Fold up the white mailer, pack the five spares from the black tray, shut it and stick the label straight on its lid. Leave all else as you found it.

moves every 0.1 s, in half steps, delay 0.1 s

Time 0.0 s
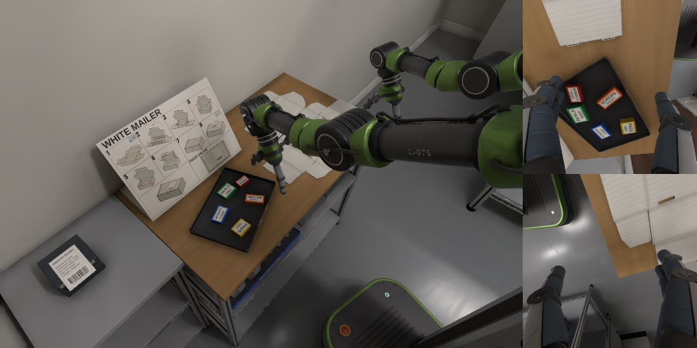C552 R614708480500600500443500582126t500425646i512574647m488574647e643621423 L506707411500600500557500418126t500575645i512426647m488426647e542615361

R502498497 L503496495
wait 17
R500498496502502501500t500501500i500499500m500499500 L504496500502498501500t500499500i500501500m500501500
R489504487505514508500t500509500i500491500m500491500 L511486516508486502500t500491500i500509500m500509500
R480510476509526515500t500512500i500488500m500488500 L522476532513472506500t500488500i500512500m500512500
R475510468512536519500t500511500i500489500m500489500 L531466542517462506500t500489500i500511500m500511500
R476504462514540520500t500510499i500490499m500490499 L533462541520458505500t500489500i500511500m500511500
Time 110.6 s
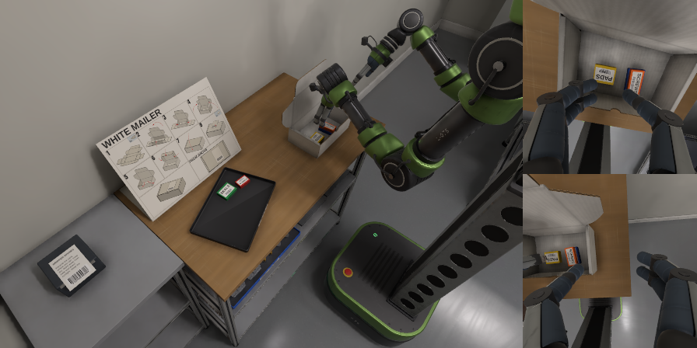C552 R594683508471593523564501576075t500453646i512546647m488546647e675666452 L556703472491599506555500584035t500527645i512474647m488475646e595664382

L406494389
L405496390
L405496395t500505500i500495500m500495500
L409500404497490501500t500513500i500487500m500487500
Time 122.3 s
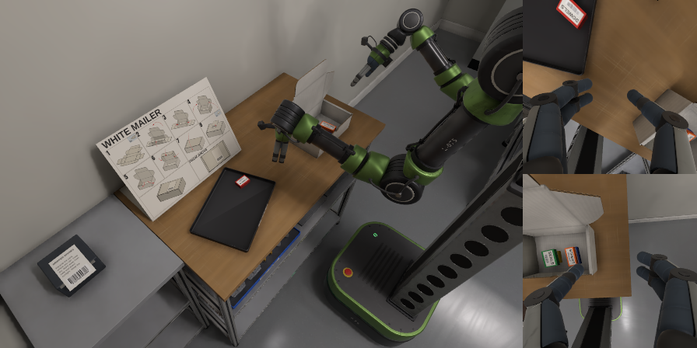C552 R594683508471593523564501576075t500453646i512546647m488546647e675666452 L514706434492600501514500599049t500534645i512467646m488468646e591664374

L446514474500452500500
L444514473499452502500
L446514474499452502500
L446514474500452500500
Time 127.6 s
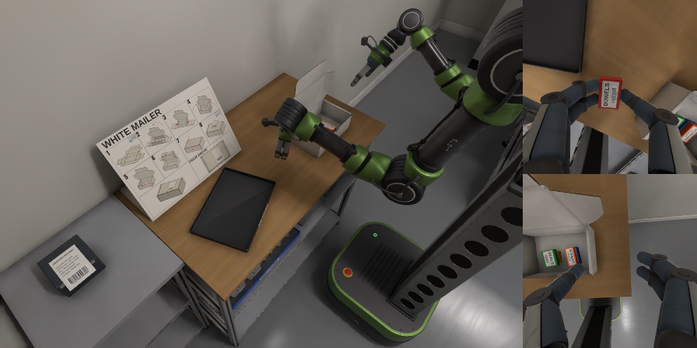C552 R594683508471593523565501576075t500453646i512546647m488546647e675666452 L519704436490599503527500596025t500521645i512479646m488479646e592665374

L557490533500546500500
L567492548500536500500
L580494565500524500500
L587498584
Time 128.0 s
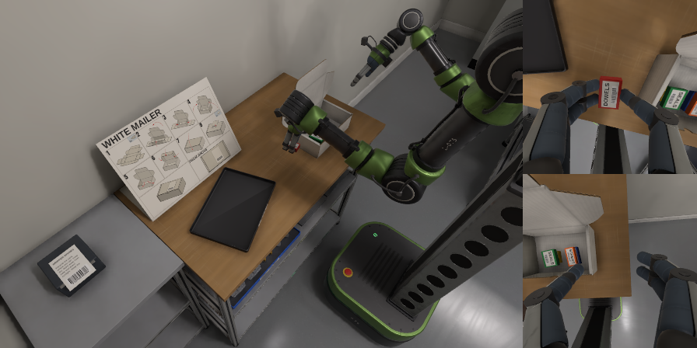C552 R593683508471593523565501576075t500453646i512546647m488546647e675666452 L528703442491599505551500586025t500521645i512479646m488479646e593665374

L590502595
L590504602
L590506602
L585506599
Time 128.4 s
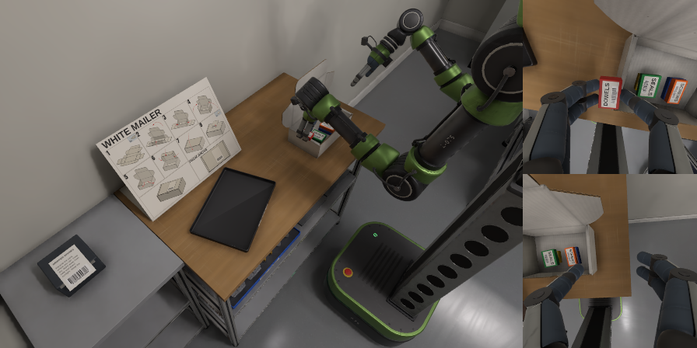C552 R594683508471593523565501576075t500453646i512546647m488546647e675666452 L542703456491599505555501583025t500521645i512479646m488479646e595665377

L576506586
L554504561
hold
hold
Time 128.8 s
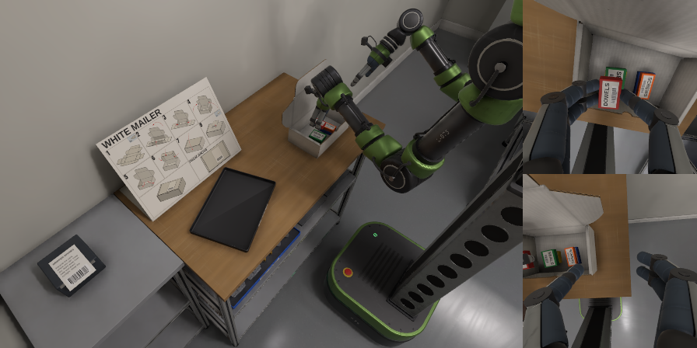C552 R594683508471593523565501576075t500453646i512546647m488546647e675666452 L554704471491600505555501583025t500521645i512479646m488479646e595664382

L504498500
hold
hold
L501526498
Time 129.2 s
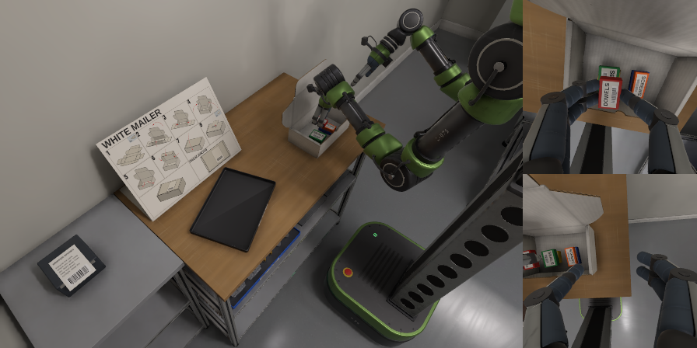C552 R594683508471593523564501576075t500453646i512546647m488546647e675666452 L556704473491599505555501583025t500521645i512479646m488479646e595664382

L501552498
L499568497
L500566496
L500556496
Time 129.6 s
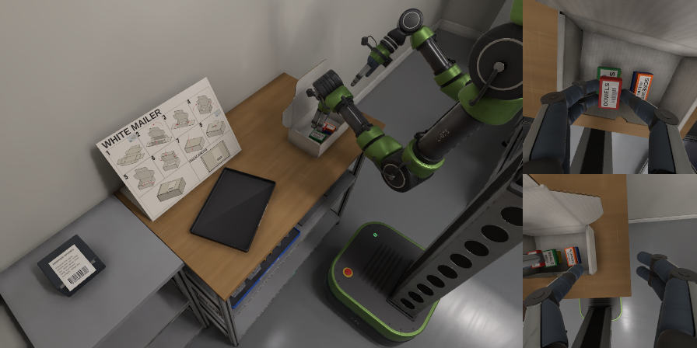C552 R594683508471593523565501576075t500453646i512546647m488546647e675666452 L556711473492600505555501583025t500521645i512479646m488479646e595664382

L502544497t500492497i500507498m500507498
L501528498t500497499i500502499m500502499
Lt500501500i500499500m500499500
Lt500502500i500498500m500498500
